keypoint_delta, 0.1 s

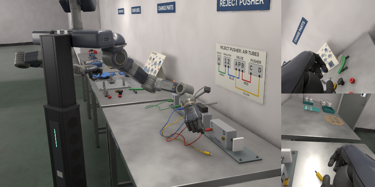R 263 539 1301, 37 90 -21, -24 -12 -96, 12, tips 17 27 106, 18 63 107, 6 44 74, -10 41 66, -21 39 59. L -317 439 2173, 39 79 47, -71 58 -39, 11, tips 17 -29 106, 17 -65 107, 6 -43 74, -10 -40 66, -22 -39 60. Base. Camera 631, -1 25 97, 100 4 0

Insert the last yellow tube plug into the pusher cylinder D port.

R518511484474508501470516526t501511496i501490495m500500498r500500498l500501498 L500500500t500500500i500500500m500501500r500500500l500500500 B500500500
